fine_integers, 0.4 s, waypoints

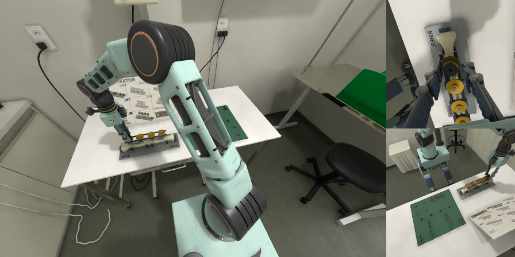R 464 341 898, 1 -1 -100, 100 7 1, 36. Base. Camera -6 115 1420, 62 -16 -76, -26 -97 0
46438,34102,89803,21410,22883,3,3622,0,0,0

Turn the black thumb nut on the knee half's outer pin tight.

46377,34031,89775,10195,29655,-57,3625,0,-2,0
